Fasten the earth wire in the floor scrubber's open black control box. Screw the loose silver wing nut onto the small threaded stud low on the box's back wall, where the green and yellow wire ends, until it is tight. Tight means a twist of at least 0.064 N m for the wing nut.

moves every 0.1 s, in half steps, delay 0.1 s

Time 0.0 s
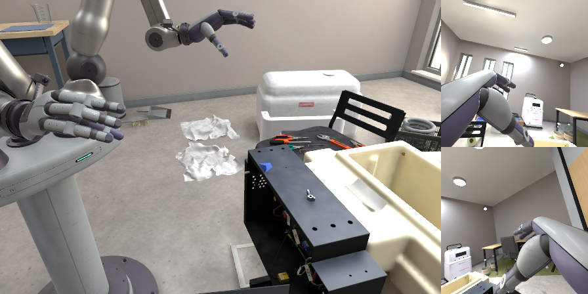C529 R456550359593537507530438427106t516488636i528615637m505616638r482616634 L512537479579535449441565452106t517512636i528385637m506384638r482384634

hold
Lm500501500
Lm500519500r501510502
Lm500542495r504541499
Lm500564476r506569479
Li500501500m500559461r505568459
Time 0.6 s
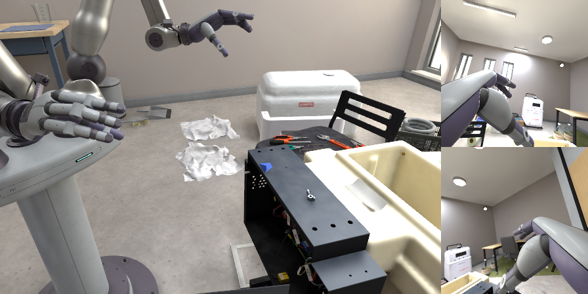C529 R456550359593537507530438427106t516488636i528615637m505616638r482616634 L512537480579535449441565452095t517512636i528385637m506415636r485411636

Lr503541464
Lr501515479
Lr500505490
Li500501500r500503491
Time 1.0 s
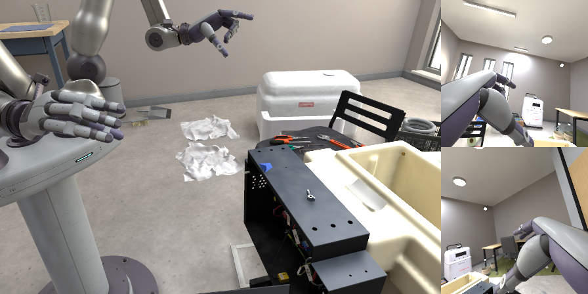C529 R456550359593537507530438427106t516488636i528615637m506616638r482616634 L512537480579535449441565452071t517512636i528386637m506463600r489467596

L506506495498502502500t500494501i499509501
L513514487495506507500t500489501i499514501
L524524474493512515500t500488501i499514501
L533534463490516521500t500488500i499512500
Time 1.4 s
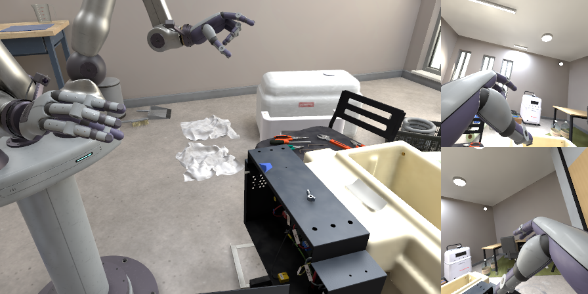C529 R456550359593537507530438427106t516488636i528615637m506616638r482616634 L514539477576536446437561453057t517504637i527397638m506464599r489469588

L536542456488518523500t500488500i499511500
L536546452488518525500t500489500i499510500
L536546450490516527500t500488500i499511500
L535546448492516527500t500490500i500504500
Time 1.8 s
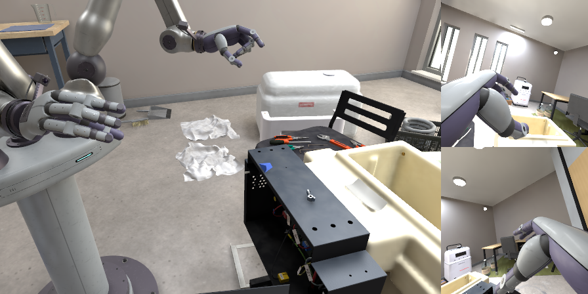C529 R456550359593537507530438427106t516488636i528615637m505616638r482616634 L521549467560543433421545458036t517490637i526411639m505464599r489469588

L533546447494516527500t500497500i500505500
L533548445495514529500t500493499i499511498m500501498r500501498
L531548441495512531500t499500500i500503500m500500499r500501500
L528546439497510530500t500499500i500502500r500500501
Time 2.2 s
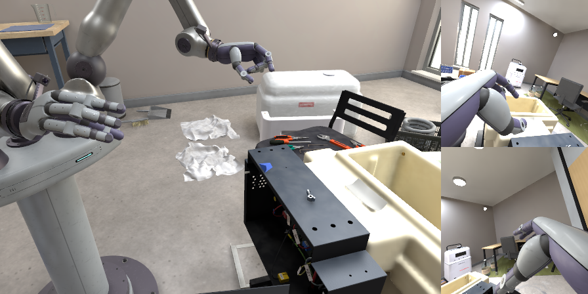C529 R456550359593537507530438427106t516488636i528615637m506616638r482616634 L528560454542551425409524466022t517481637i525421638m505464598r489470587

L525542443501508528500t500499500i500496500
L522536452502504522500m500500501r500499500
L513522469501502514500t500499500i500498500
L505508487
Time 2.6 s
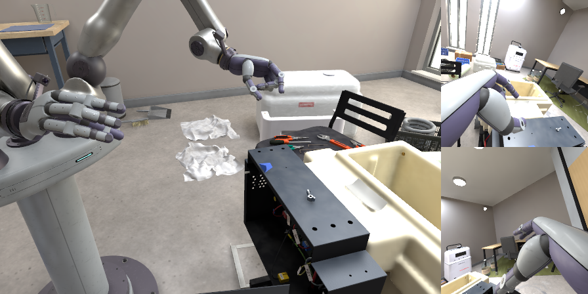C529 R456550359593537507530438427106t516488636i528615637m506616638r482616634 L532569442528557423405506471023t517480637i525418638m506464598r489469588

hold
hold
hold
L502504496500500504500
L506514483501502508500
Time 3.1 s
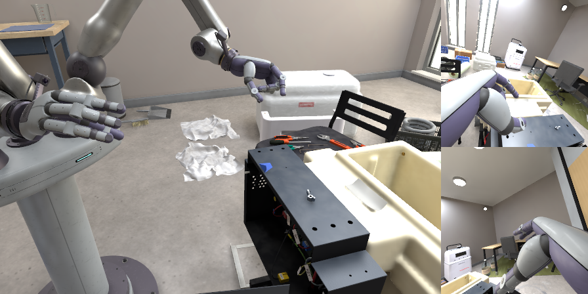C529 R456550359593537507530438427106t516488636i528615637m506616638r482616634 L532569441527558423405505471023t516481637i525418638m505464599r489469588

L513526469501502514500
L518538454502502520500
L520548440504500526500
L523556429509498529500
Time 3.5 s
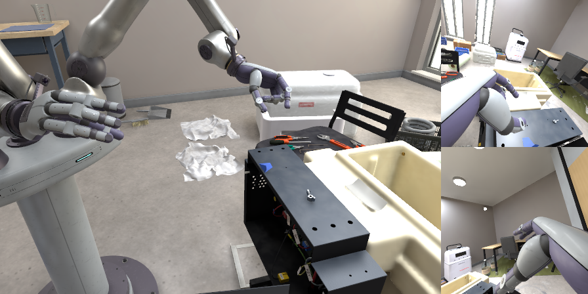C529 R456550359593537507530438427106t516488636i528615637m506616638r482616634 L535576433518561423404493472023t516481637i525418638m505464599r489469588

L523558424513496529500
L524558417517490529500
L524552413519484526500
L522544416520480520500
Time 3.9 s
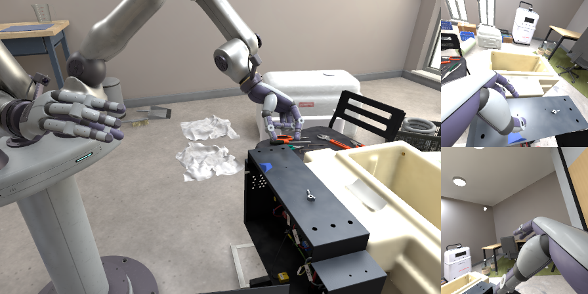C529 R456550359593537507530438427106t516488636i528615637m505616638r482616634 L539589416507571430409475466023t516481637i525418638m505464599r489469588

L520536418521476512500
L515526420521474508500
L507514427518474502500
L502508438516474498500
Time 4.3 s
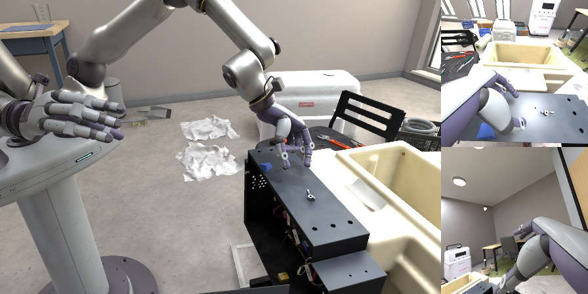C529 R456550359593537507530438427106t516488636i528615637m505616638r482616634 L543597398511581443420473447023t516481637i525418638m506464599r489469588

L499502448514478497500
L498500462510482495500
L497498472506488495500
L499498486504494498500
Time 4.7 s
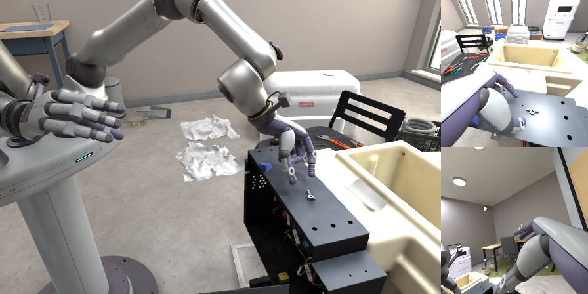C529 R456550359593537507530438427106t516488636i528615637m506616638r482616634 L543597388521585452428480433023t516481637i525418638m505464599r489469588

hold
hold
L500502500t500498500i500501500
L502504498t500493500i499507500
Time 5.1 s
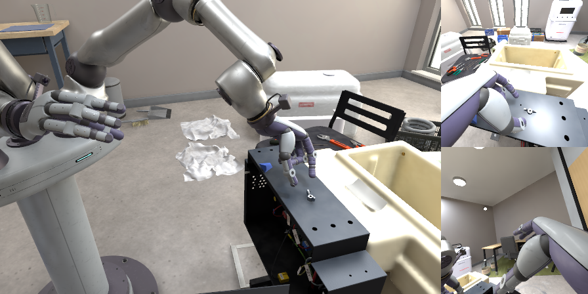C529 R456550359593537507530438427106t516488636i528615637m506616638r482616634 L543597387522586453429481432023t516480637i525418638m505464599r489469588

L503506494500502500500t500492500i499508500
L503506494500504500500t500492499i499507499m500500498r500501499
L505506493498504500500t500501500i500501500m500500499r500501500
L505506493498504500500t500497500i500503500
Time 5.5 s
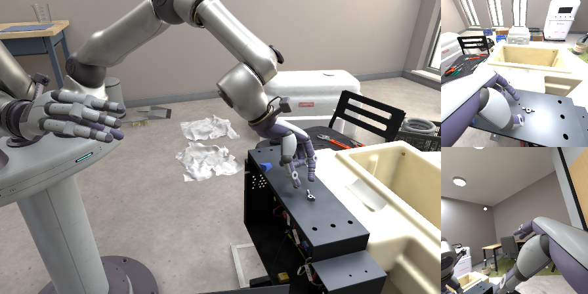C529 R456550359593537507530438427106t516488636i528615637m505616638r482616634 L543598386521586453428481433011t517472636i525426638m506464598r489469588

L505506491m500500501r500500501
L505506493500502500500t500496500
L503508494500504500500t500490498i499510497m500501499r500500499
L504508496t499500500i500500501m500500501r500499500
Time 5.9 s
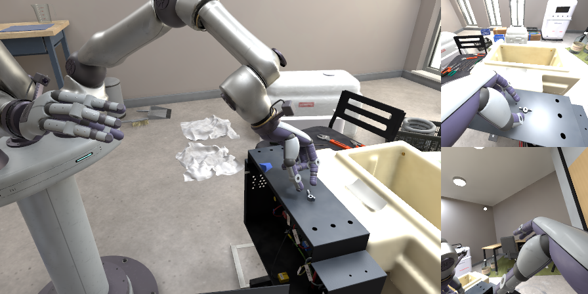C529 R456550359593537507530438427106t516488636i528615637m506616638r482616634 L545600385520585452427480435007t517470637i524428638m505464598r489470588

L504508498t501495499i500505499m500500499r500500499
L504510498t500503501i500496501m500499501r500500501
L502510498t500502501
L500510500
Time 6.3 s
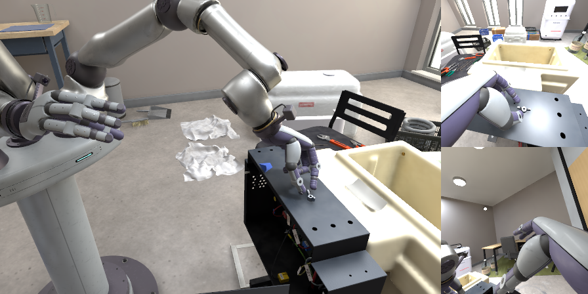C529 R456550359593537507530438427106t516488636i528615637m505616638r482616634 L545602384519585452426480436003t517467636i524431637m506464598r489470588

L500508500500502500500
L500506500
L500504500
L500506500
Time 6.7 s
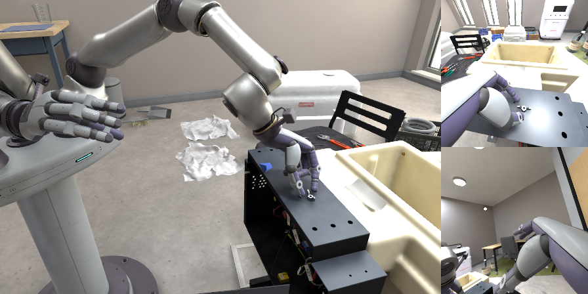C529 R456550359593537507530438427106t516488636i528615637m506616638r482616634 L545603384519585452426481436006t516469637i524429638m506463599r489470589

L500506500
L500500500
Li500499501
hold
Li500499501
hold
Li500498500
hold
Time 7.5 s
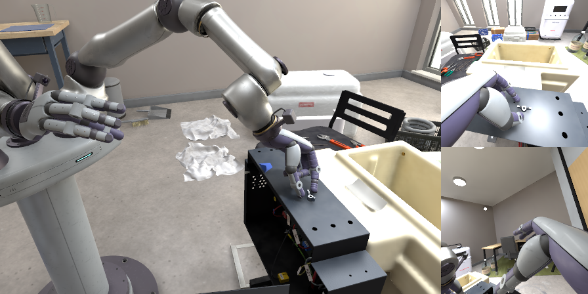C529 R456550359593537507530438427106t516488636i528615637m505616638r482616634 L545604384519585452426481436006t516469637i524429638m506463599r489470589

hold
L500500500
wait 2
L504498500t500496500i500502500
L506498499t500494500i499504500
L506500499t500494500i499505500
Lt500495500i499505500
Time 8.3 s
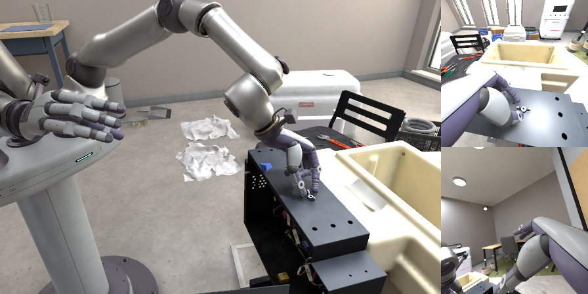C529 R456550359593537507530438427106t516488636i528615637m505616638r482616634 L546603384519586452426480436001t516465637i524431638m505463599r489470589

Lt500495500i499505500
Lt500495500i500505500
Lt500494499i500505500
Lt500493499i500505500m500501499
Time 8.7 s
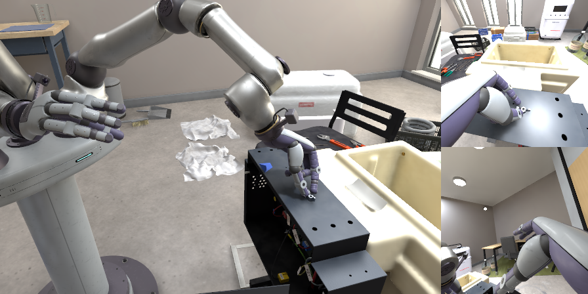C529 R456550359593537507530438427106t516488636i528615637m505616638r482616634 L546603384519585452426480436000t517462638i523438638m505463599r489470589

Lt499493499i499505500
Li499505500
Lt499498499i500502499
Lt500492497i500507497m500502497r500500498
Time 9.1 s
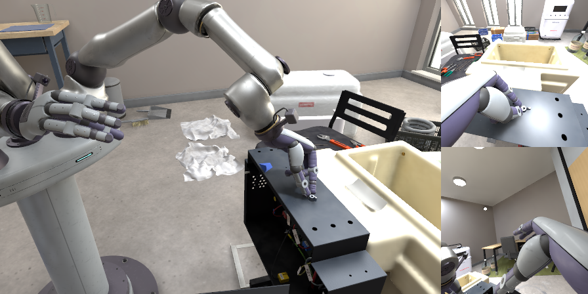C529 R456550359593537507530438427106t516488636i528615637m505616638r482616634 L546603384519585452426481436000t518459638i523442639m505462599r489470589

Lt500485495i499512494m500502495r500502495
Lt501482493i499514492m500502495
Lm500502495r500501495
Lt501483494i499514494m500502495r500501495
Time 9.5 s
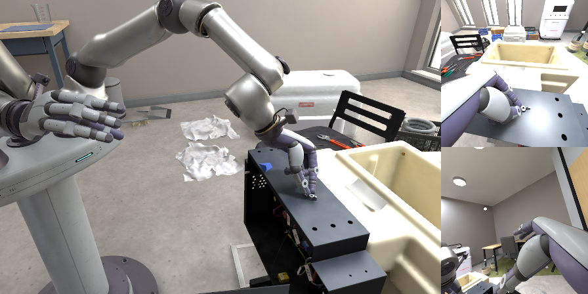C529 R456550359593537507530438427106t516488636i528615637m505616638r482616634 L546603384519585452426481436000t517457637i523444637m505463597r489471584

L498496498t501484495m500502495r500501495
L492480497502502498500m500502495r500501495
L482464496508506495500m500502495r500501495
L460460498515512493500t501484494m500502495r500501495
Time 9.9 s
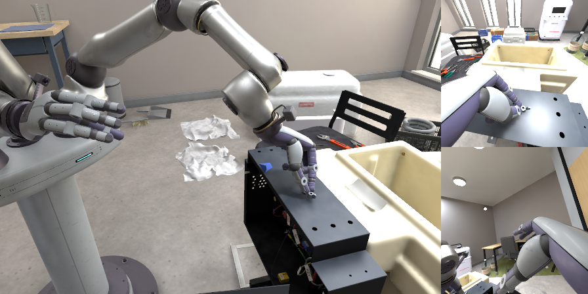C529 R456550359593537507530438427106t516488636i528615637m506616638r482616634 L545600383520586452425482437000t517456637i523444638m505463595r489472578

L438466500521518490500i499515493m500502495r500500495
L428478503525520488500
L428494505525520488500m500502495r500499497
L426500505525522488500
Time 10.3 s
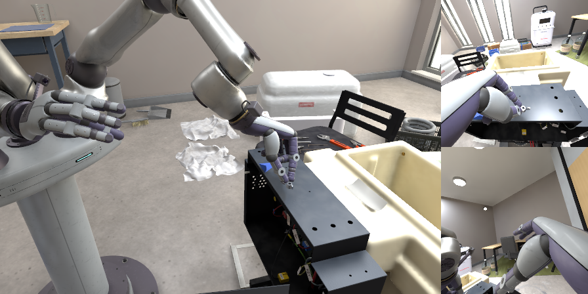C529 R456550359593537507530438427106t516488636i528615637m505616638r482616634 L532595384522591464416498446000t517456637i523444638m505464593r489472572

L428500505525522488500
L430504505527520489500
L438510506527520489500m500502495r500500499
L444516507527522487500
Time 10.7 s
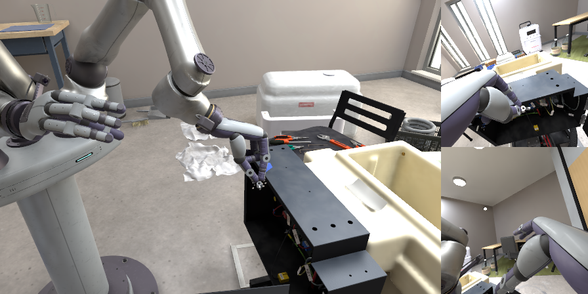C529 R456550359593537507530438427106t516488636i528615637m505616638r482616634 L516595386525594478409516462000t517456637i523444638m505464592r489472571

L451524509525522488500
L459532512525520488500
L469540513525520488500m500502495
L477548512525522488500
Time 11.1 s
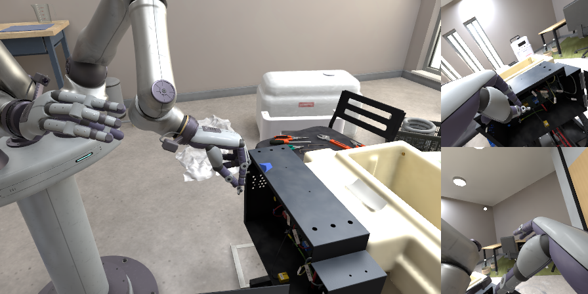C529 R456550359593537507530438427106t516488636i528615637m506616638r482616634 L507601389532594492407530481000t517456637i523444638m506465591r489472570

L485554513525522488500
L493562515527520487500
L498568516525520488500t502485494m500501495
L500572518525520488500
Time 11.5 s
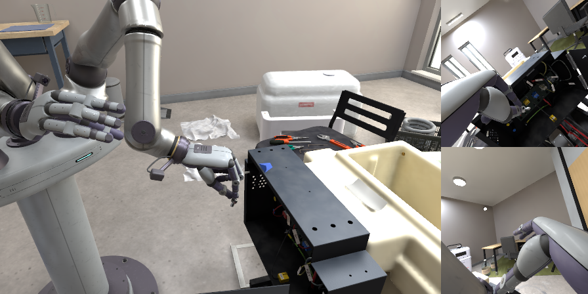C529 R456550359593537507530438427106t516488636i528615637m505616638r482616634 L504614392541591504409541503000t517456637i523444638m506465590r489472570

L502570518525520488500
L502572518525522488500m500501495
L502572520525522488500
L502572520525522488500
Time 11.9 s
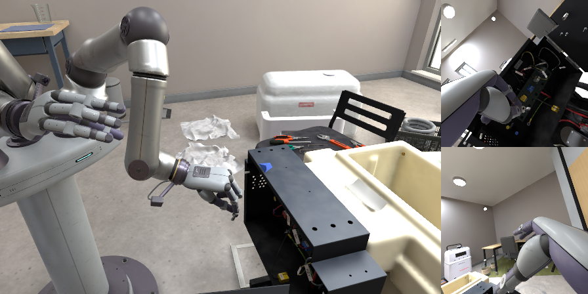C529 R456550359593537507530438427106t516488636i528615637m505616638r482616634 L505629397551585513415546526000t517456636i523444638m506465587r489472570

L504568518525522488500m500501495
L510568519525522488500
L516564521525520488500
L526560522525520488500t503485495m500501495
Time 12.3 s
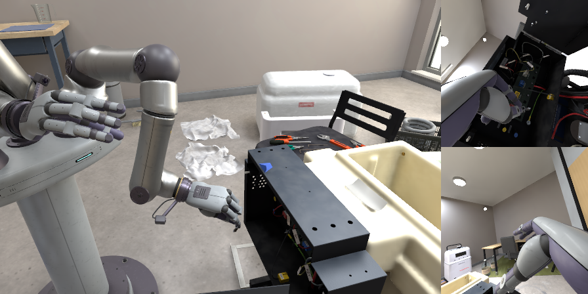C529 R456550359593537507530438427106t516488636i528615637m505616638r482616634 L507644402561577520426546548000t517456636i523444638m506466584r489472570

L534554523523522488500
L544550524523522488500
L550544523525522488500m500501497
L561538526525522486500
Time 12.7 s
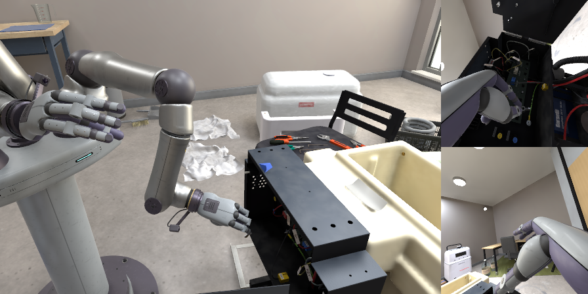C529 R456550359593537507530438427106t516488636i528615637m506616638r482616634 L516655406571566523439542567000t517456637i523444638m505467582r489472570

L567534526523522488500
L560528522521520490500
L550522519517516492500
L538516515512512495500
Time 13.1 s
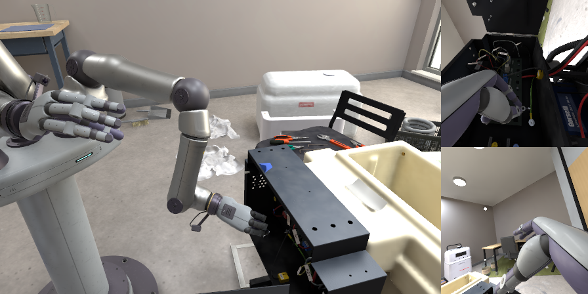C529 R456550359593537507530438427106t516488636i528615637m505616638r482616634 L530662412580555522454533582000t517456637i523444638m505467581r489472570

L527510510508508495500
L513506505
hold
hold
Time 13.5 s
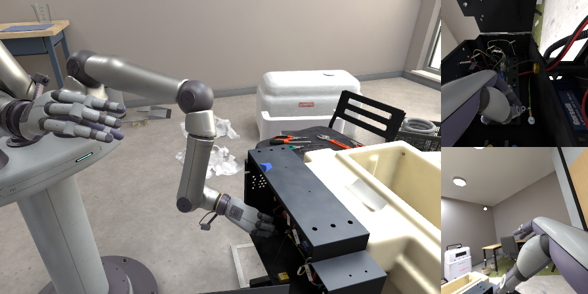C529 R456550359593537507530438427106t516488636i528615637m506616638r482616634 L535664413583552521459530586000t517456637i523444638m506467581r489472570

hold
L502502502
L504506504
L505508506
L505508506
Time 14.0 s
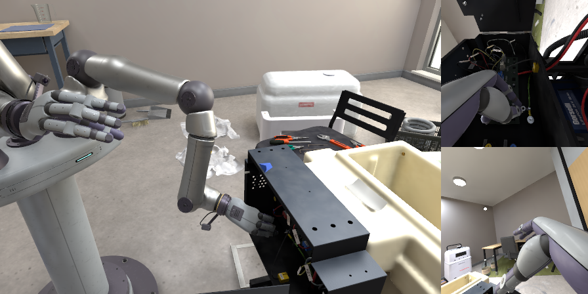C529 R456550359593537507530438427106t516488636i528615637m505616638r482616634 L535664414583552521459531586000t517456637i523444638m506467581r489472570

L507506505
L507506505500502500500
L505508506
L505508508
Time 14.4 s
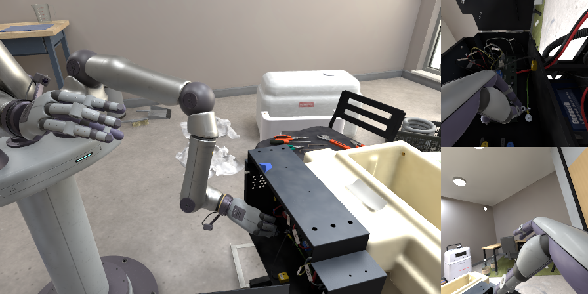C529 R456550359593537507530438427106t516488636i528615637m506616638r482616634 L537666415583552521459531586000t517456637i523444638m505467581r489472570

L505508506
L505508506t504484494m500501497
L505506506
L505506506
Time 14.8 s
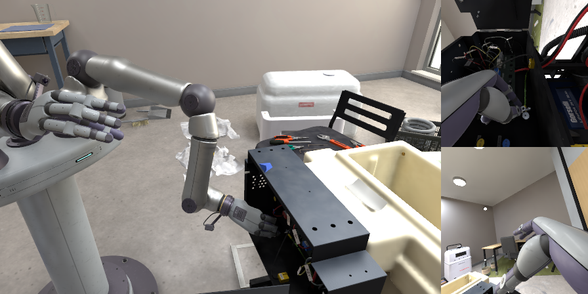C529 R456550359593537507530438427106t516488636i528615637m505616638r482616634 L538668417583552521460530586000t517456636i523444638m505467581r489472570

L505506506
L507506507
L507506505
L506506503500502500500
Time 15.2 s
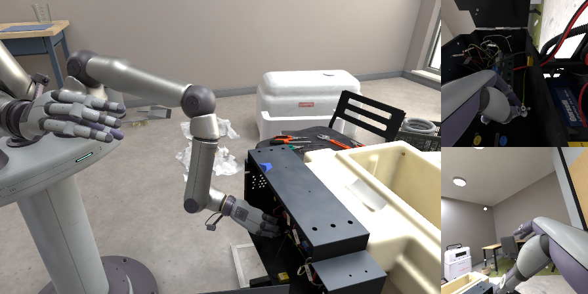C529 R456550359593537507530438427106t516488636i528615637m506616638r482616634 L539669418583552521459531586000t517456636i523444638m506467581r489472570

L508504503
L509502505
L510502503
L510500503
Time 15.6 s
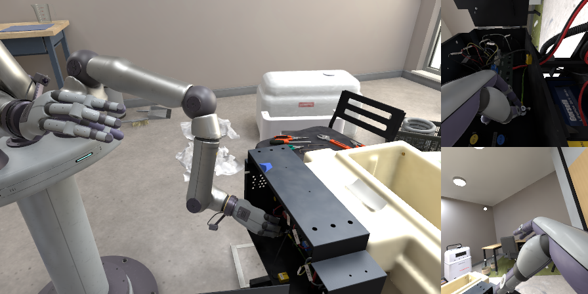C529 R456550359593537507530438427106t516488636i528615637m505616638r482616634 L541670419583552520460530587000t517456636i523444638m505467581r489472570

L510500503
L510500503
L510500501
L510498501
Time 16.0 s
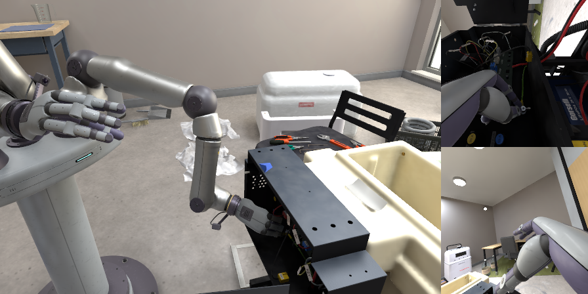C529 R456550359593537507530438427106t516488636i528615637m505616638r482616634 L543670419583552520460530587000t517456636i523444638m506467581r489472570

L510500503
L500500500
hold
hold
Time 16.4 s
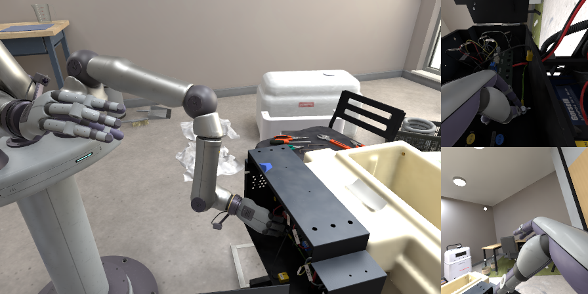C529 R456550359593537507530438427106t516488636i528615637m506616638r482616634 L544670419583552520460530587000t517456636i523444638m506467581r489472570

L500500500
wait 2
L502500498510500503500
L502500496521500506500
L501502494527500508500
L503502494531500507500
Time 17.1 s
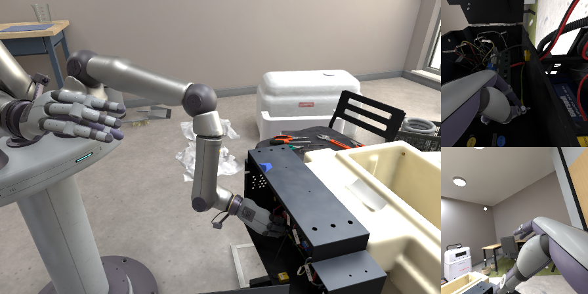C529 R456550359593537507530438427106t516488636i528615637m505616638r482616634 L544670419582552524460523589000t517456636i523444638m505467581r489472570

L503502492533500507500
L503502494533500509500
L503504494533500509500
L503504494533500507500t505485495i499516493
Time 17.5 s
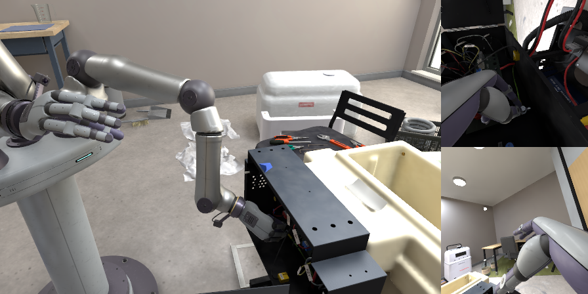C529 R456550359593537507530438427106t516488636i528615637m505616638r482616634 L544670418579549536459499591000t517456636i523444638m506467581r489472570

L503504494533498507500
L503506494533498509500
L504506496529500509500
L502504498523500506500
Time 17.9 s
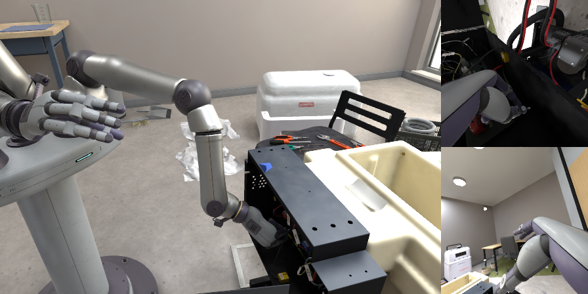C529 R456550359593537507530438427106t516488636i528615637m505616638r482616634 L544671417576543548459474588000t517457637i523444638m506467581r489472570

L500504498512500503500
L498502500504500502500
hold
hold
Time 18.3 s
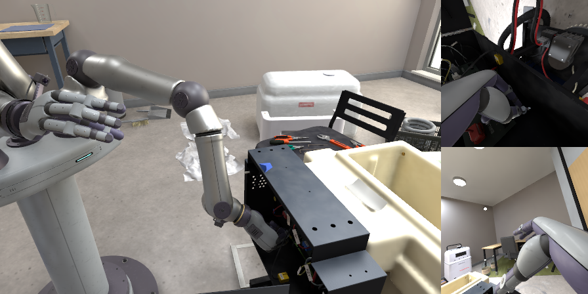C529 R456550359593537507530438427106t516488636i528615637m506616638r482616634 L544671416575540552461463584000t517457637i523444638m505467581r489472570

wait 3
Lt502492498i499508497m500500499
L500502500t501500500i500501500m500501500
Lt500501500i500499500m500500499
Lt500501500i500498500m500500499
Lt500502500
L500500502t501502500i500497500
L501502506496502496500t501509500i501491500m500499504r500500507
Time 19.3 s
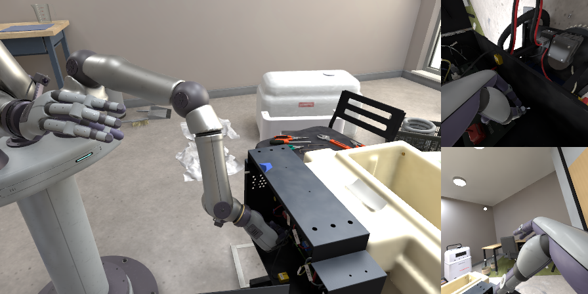C529 R456550359593537507530438427106t516488636i528615637m506616638r482616634 L544671417575540552461463584000t517459637i523441638m506467581r489472570

L499506508489504493500t500516499i501486500m500498511r500499510
L495510513483506488500t499516499i501487500m500498511r500499510
L493512515478508484500t500507500m500498509r500498510
L494514517476508484500t500501500m500498507r500498508
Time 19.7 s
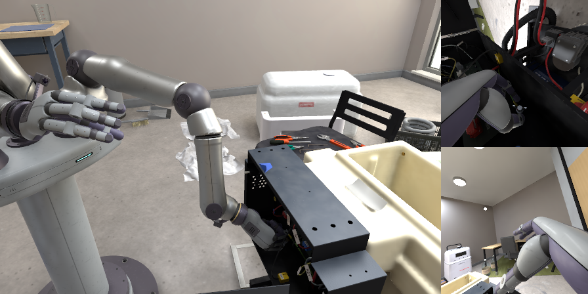C529 R456550359593537507530438427106t516488636i528615637m506616638r482616634 L543673419579539546461474589012t517475636i524427638m505465592r489471581

L494512517476508484500t500498500m500499506
L494514517476508484500i500499500r500499503
L492514517476508484500
L492508523485506489500
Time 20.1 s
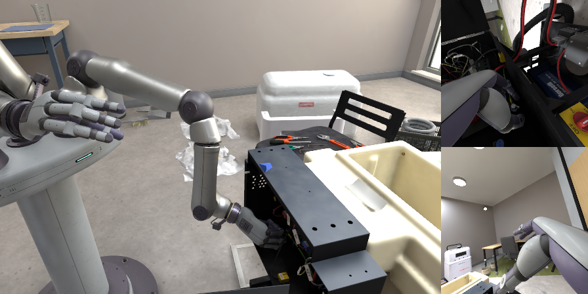C529 R456550359593537507530438427106t516488636i528615637m505616638r482616634 L542676422586537534465495594012t517473636i525425638m505464598r489469588

L492502527
L494494527
L494488525
L496482520
